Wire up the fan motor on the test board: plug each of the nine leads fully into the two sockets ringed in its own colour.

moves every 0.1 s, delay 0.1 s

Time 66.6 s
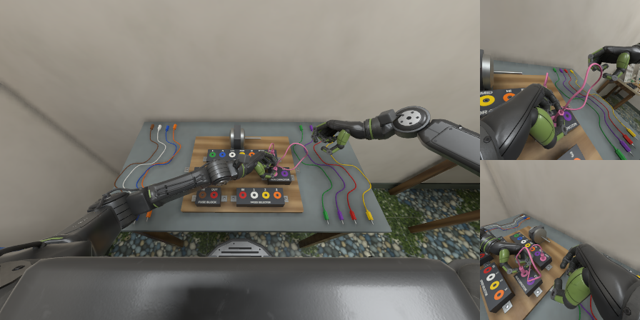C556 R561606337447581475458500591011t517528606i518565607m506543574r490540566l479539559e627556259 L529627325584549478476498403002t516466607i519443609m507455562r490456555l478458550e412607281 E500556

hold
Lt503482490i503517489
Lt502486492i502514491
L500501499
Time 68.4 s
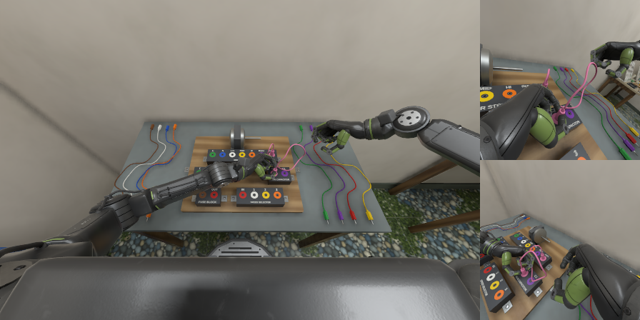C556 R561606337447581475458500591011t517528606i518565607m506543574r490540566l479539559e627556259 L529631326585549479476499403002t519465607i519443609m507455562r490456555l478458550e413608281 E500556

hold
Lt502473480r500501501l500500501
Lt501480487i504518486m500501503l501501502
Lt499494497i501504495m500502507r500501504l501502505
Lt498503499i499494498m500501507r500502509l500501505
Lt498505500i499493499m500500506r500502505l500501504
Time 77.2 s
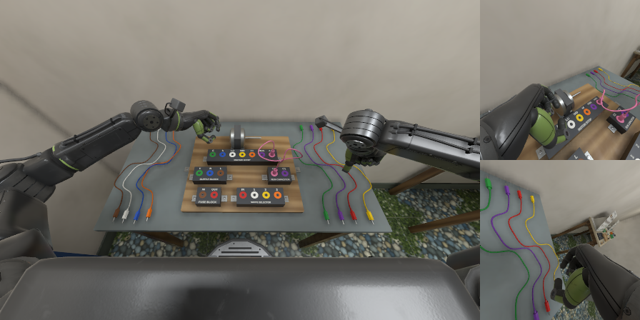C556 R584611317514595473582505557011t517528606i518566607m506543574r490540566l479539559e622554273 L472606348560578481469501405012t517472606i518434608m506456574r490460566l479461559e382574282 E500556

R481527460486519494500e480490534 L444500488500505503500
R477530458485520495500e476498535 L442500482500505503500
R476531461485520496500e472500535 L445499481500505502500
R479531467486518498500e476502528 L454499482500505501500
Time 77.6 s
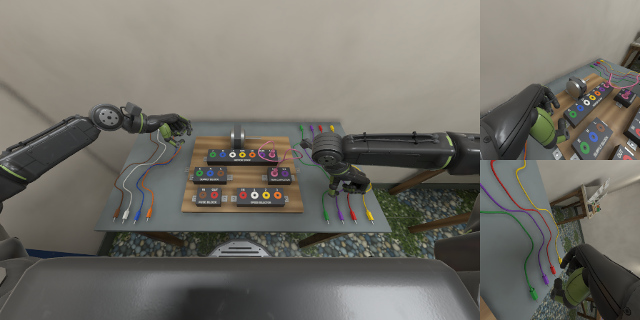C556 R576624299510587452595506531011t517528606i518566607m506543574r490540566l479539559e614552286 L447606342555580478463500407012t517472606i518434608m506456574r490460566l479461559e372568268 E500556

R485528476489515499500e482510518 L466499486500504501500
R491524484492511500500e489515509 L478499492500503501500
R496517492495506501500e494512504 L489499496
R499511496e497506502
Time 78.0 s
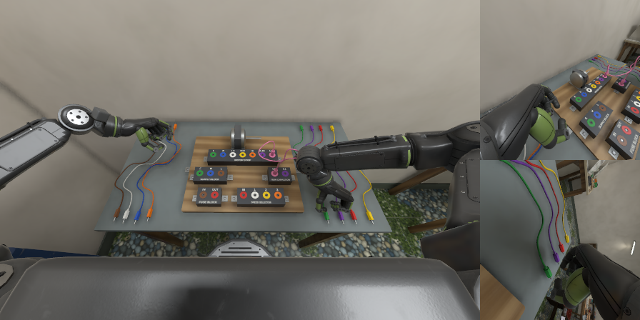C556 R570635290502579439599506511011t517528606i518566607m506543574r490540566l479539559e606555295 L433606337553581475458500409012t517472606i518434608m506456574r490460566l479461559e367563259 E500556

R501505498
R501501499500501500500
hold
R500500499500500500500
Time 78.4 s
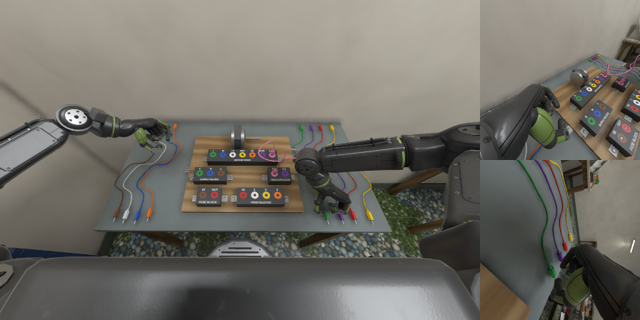C556 R569637290500578438599507509011t517528606i518566607m506543574r490540566l479539559e605557296 L433606337553581475458500409012t517472606i518434608m506456574r490460566l479461559e367563259 E500556

hold
hold
R501499499
R502499499 L502499499
hold
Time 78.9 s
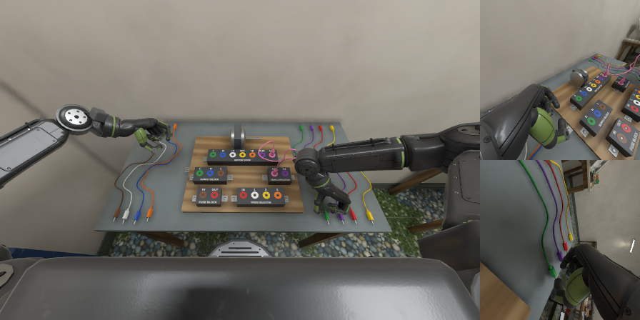C556 R570637290500578438599507509011t517528606i518566607m506543574r490540566l479539559e605557296 L433606337553581475458499409012t517472606i518434608m506456574r490460566l479461559e367563259 E500556

R501500499
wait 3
R501502500
R502504500
R502505501500499500500
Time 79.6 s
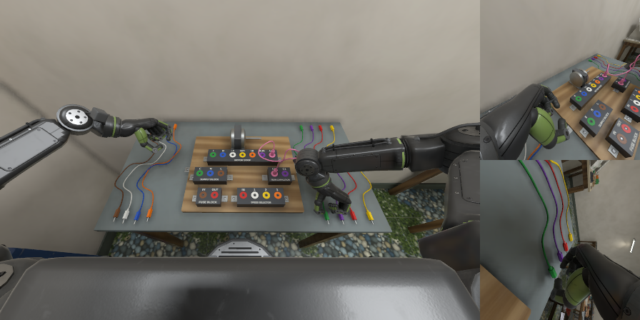C556 R570638290500578438599507509011t517528606i518566607m506543574r490540566l479539559e605557296 L433606337553581475458500409012t517472606i518434608m506456574r490460566l479461559e367563259 E500556

R501505501
R500505500
R500505499
R501505499
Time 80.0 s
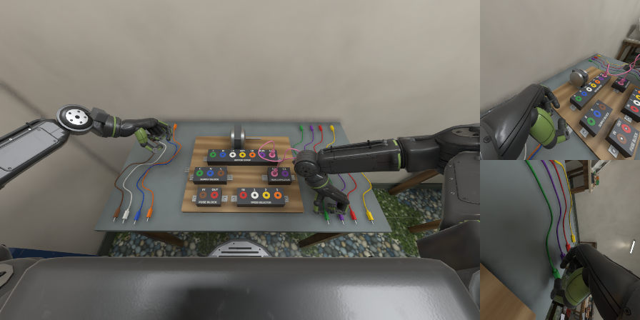C556 R570640290501578437599507510011t517528606i518566607m506543574r490540566l479539559e604559296 L433606337553581475458499409012t517472606i518434608m506456574r490460566l479461559e367563259 E500556

R501504499
R501504499
R501505499
R500505500
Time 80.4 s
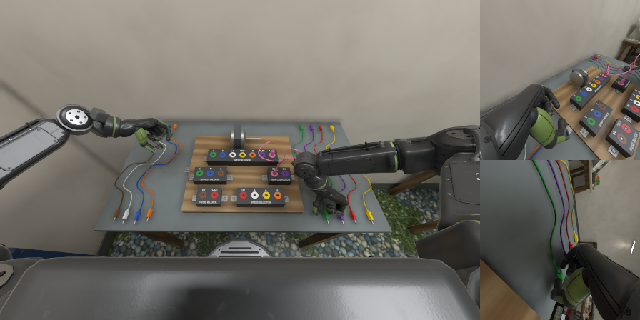C556 R570643290501578437599507510011t517528606i518566607m506543574r490540566l479539559e604560296 L433606337553581475458499409012t517472606i518434608m506456574r490460566l479461559e367563259 E500556

R500499499
hold
Ri500500501
hold
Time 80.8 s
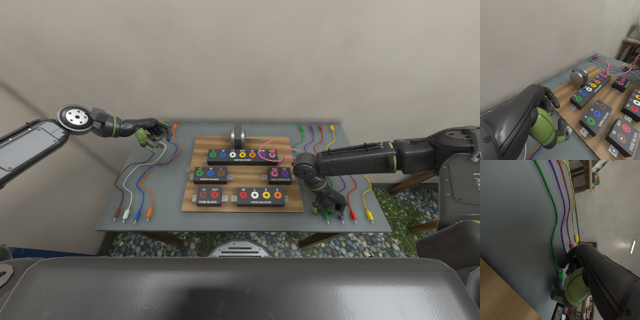C556 R570643290501578438599507510011t517528606i518566607m506543574r490540566l479539559e604560296 L433606337553581475458499409012t517472606i518434608m506456574r490460566l479461559e367563259 E500556

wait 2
Rt500505500i500496501
R500501498i500495500
hold
R500501498i500495500
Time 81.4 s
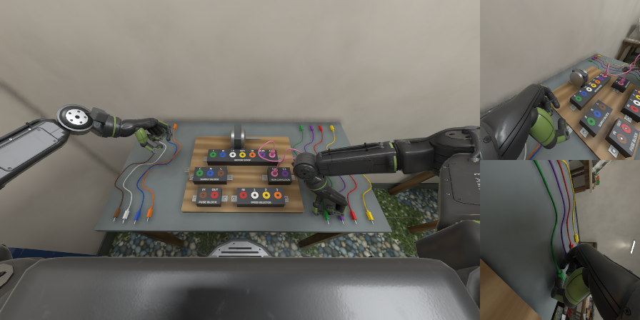C556 R570643290501578438599507510007t517532606i518563608m506543574r490540566l479539559e604560296 L433606337553581475458500409012t517472606i518434608m506456574r490460566l479461559e367563259 E500556

Rt500501500i500495500
Rt500501500
Rt500498500i500499500
Rt502508495i502491495m500500498r500500498l500500499
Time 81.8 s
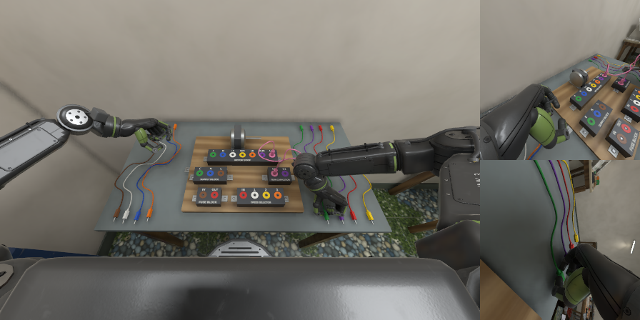C556 R570643290501578438599507510003t517533607i518559608m506543574r490540566l479539559e604560296 L433606337553581475458499409012t517472606i518434608m506456574r490460566l479461559e367563259 E500556

Rt503518489i504483489m500500497r500500497l500500497
Rt504525484i505478484m500500497l501500497
Rt503524484i505479485m500500497r500500497
Rt503523485i505480487m500500497r500500497l501501498
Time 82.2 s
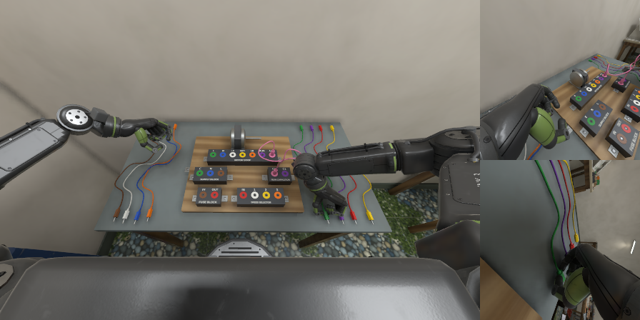C556 R570643290501578438599507510002t518534606i519558606m506543572r490540564l479539557e604560296 L433606337553581475458499409012t517472606i518434608m506456574r490460566l479461559e367563259 E500556

Rt503525483i505478485m500500497l501500498
R501498499i505477484m500500497r500500497l500500498
R501494499t503525482m500500497l500500498
R500486500502500500500t502524483i505479484m500500497r500501497l500500498
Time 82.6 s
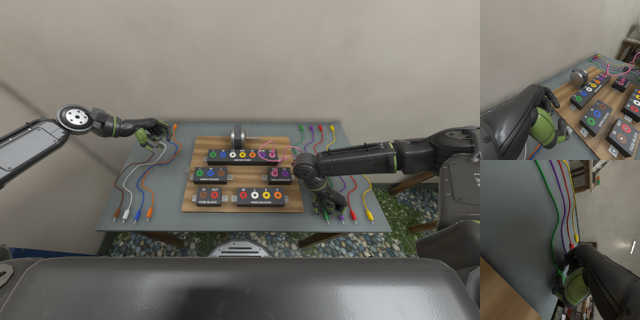C556 R570643290501578438599507510001t519534607i519557607m507543568r490540561l479540555e604560296 L433606337553581475458500409012t517472606i518434608m506456574r490460566l479461559e367563259 E500556

R498478501504499500500t501520486i504482487m500500497r500501497l500501498
R496467503507497501500t501516490i503486491m500500497l500501498
R496457507510496501500t500512492i502489493m500500497r500501497l500501498e505469498
R495450512514495501500t500513492i503488493m500501498e505459497 Le500501500
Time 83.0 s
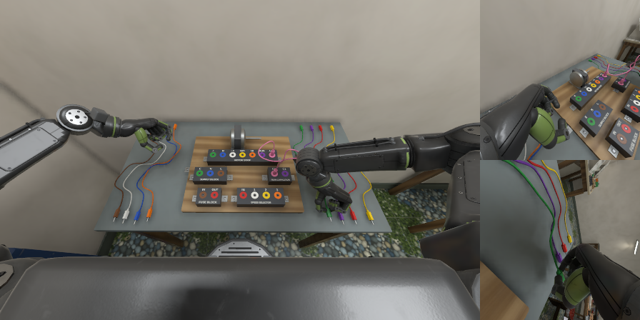C556 R569634291502582443599507513001t519534607i518557608m507544564r490541557l479541552e606555294 L433606337553581475458499409012t517472606i518434608m506456574r490460566l479461559e367563259 E500556

R493446516517495502500t500516490i503486491r499501499l500501499e503455495
R489446520518494503500t501519488i504484489m500501500r499502500e499455495
R484449525518493503500t502521486i504481487e492453498
R476455528518493504500t503523484i505479485e483459503
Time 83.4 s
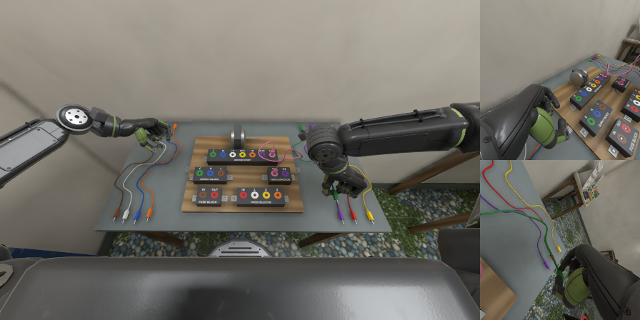C556 R566611299503594465597506522002t518534607i518557608m507544562r490542556l478542550e608536293 L433606337553581475458500409012t517472606i518434608m506456574r490460566l479461559e367563259 E500556

R468460529519493505500t503526481i506478482e477458505
R461467529519493505500e471465510
R456474530518493505500t502522485i505480486e468477514
R453482530518493506500t501518488i504484489m500501498r500501498l500501499e467487517
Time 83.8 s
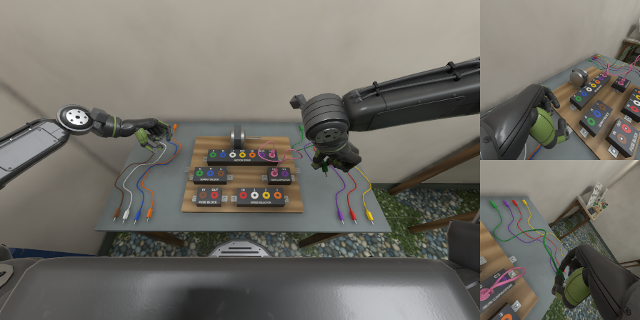C556 R552594313498600493594504534002t518534607i518557608m507545562r490543556l478542550e598518295 L433606337553581475458499409012t517472606i518434608m506456574r490460566l479461559e367563259 E500556

R451488529518493507500t500514491i502488492e465492518
R448494529517493507500t500516490i503486491m500501500r500500499e462497520
R447499529517493508500t501518488i501484488m500500501l500499501e460504520
R446504528517493508500t504519488i498483488r500500501e460507519
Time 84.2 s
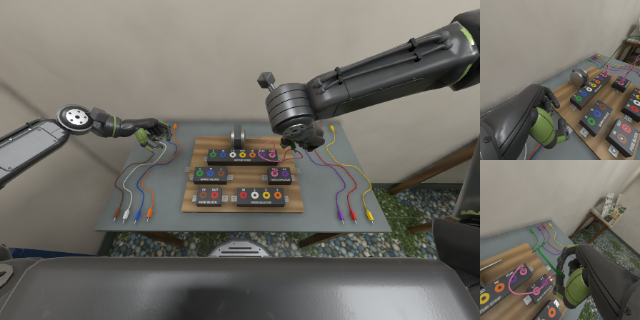C556 R529588327489598518589502545000t516536605i524556607m507546561r490544554l478543549e582514303 L433606337553581475458499409012t517472606i518434608m506456574r490460566l479461559e367563259 E500556

R446507525516493509500t506521487i502479485r500500501e463520520
R445512523516492509500t506523485i504477482l501500501e470549525
R446517520516492509500m500500501e474566524
R447523517516493510500t506522486e471568517
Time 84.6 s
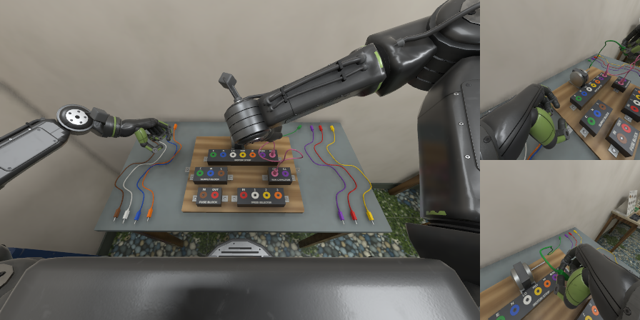C556 R504591339474589538584501555000t515537604i519557607m507546562r490543556l478542551e566524312 L434606337553581475458500409012t517472606i518434608m506456574r490460566l479461559e368563259 E500556

R448527513516493510500e469563509 Le500501500
R451531509515492510500e471562502
R456534507514492511500e478565495
R467537506512494510500e485562490
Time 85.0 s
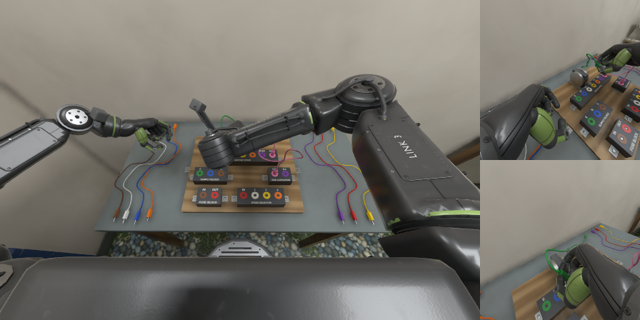C556 R479602346456573552577500564000t516537604i519557607m506546563r490543556l478542551e553552317 L434606337553581475458500409012t517472606i518434608m506456574r490460566l479461559e367563258 E500556

R478536504510495507500e491552488
R488531502507497505500e497543487
R496525500504498503500e501533488
R501517500t506521488i505479484e502522491
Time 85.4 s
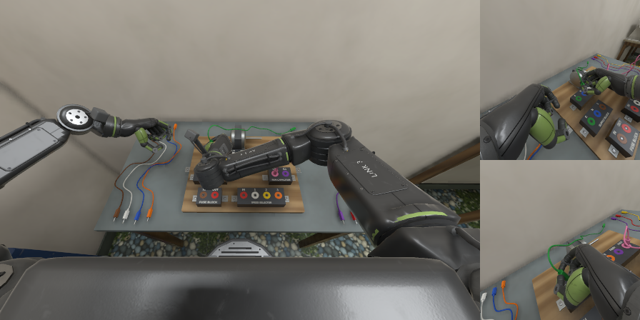C556 R467615348445560558572499569000t516537604i519557607m506546563r490543556l478542551e548574312 L434606337553581475458499409012t517472606i518434608m506456574r490460566l479461559e368563259 E500556

R502509499t506518490i504481486e502513494
R502504499t505514493i503485489m500500498r500501499l500501499
Rt504510495i503488492
Rt502509496i502489493m500500499r500500499l500500499
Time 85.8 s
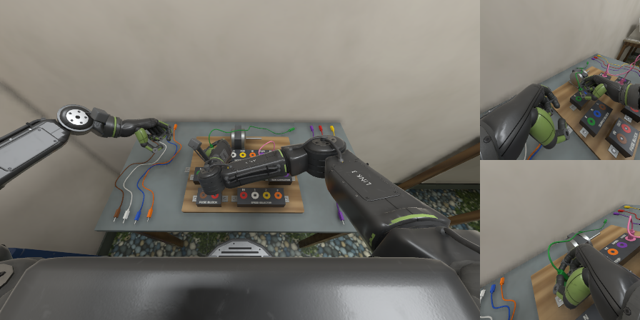C556 R467621349444558559572499570000t517536605i519557607m506546562r490544556l478542551e549581309 L434606337553581475458500409012t517472606i518434608m506456574r490460566l479461559e368563259 E500556

Rm500500501l500499500
hold
hold
hold
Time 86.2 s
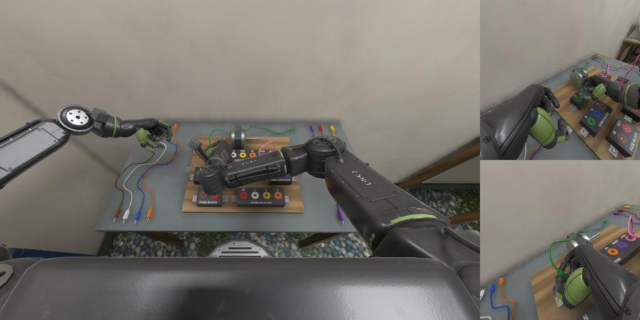C556 R467621349444558559572499570001t518535605i519557608m506546562r490544555l477542550e549581309 L434607337553581475458499409012t517472606i518434608m506456574r490460566l479461559e368563259 E500556

Rm499496504r500500501l501500501
Rm499500509
Rm499500510
Rm500500509
Rm500498506
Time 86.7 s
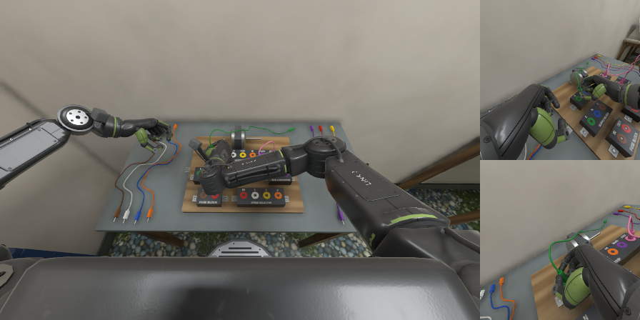C556 R467621349444558559572499570000t518535605i519557608m506544571r490543556l478542551e549581309 L434607337553581475458500409012t517472606i518434608m506456574r490460566l479461559e368563259 E500556

Rm500498506
Rm500498506
Rm500498506
hold
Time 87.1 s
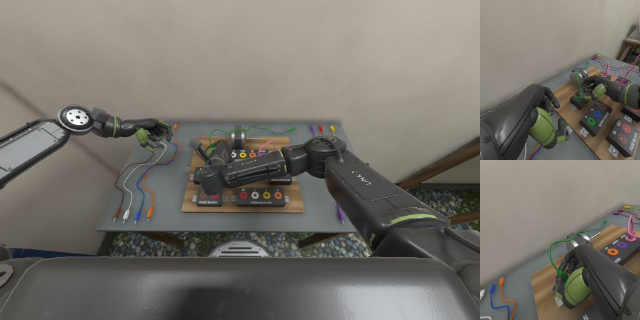C556 R467621349444558559572499570000t518535605i519557608m506541579r490543556l478542551e549581309 L434607337553581475458500409012t517472606i518434608m506456574r490460566l479461559e368563259 E500556

hold
Rm500496504
hold
Rm500497504
Rm500497505
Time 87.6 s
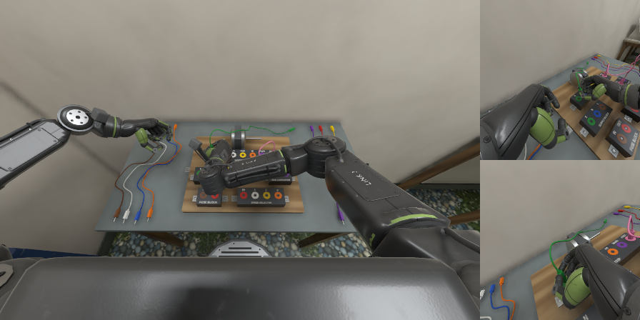C556 R467621349444558559572499570000t518535606i519557608m506536585r490543556l478542551e549581309 L434607337553581475458500409012t517472606i518434608m506456574r490460566l479461559e368563259 E500556

hold
Rm499498505
hold
hold
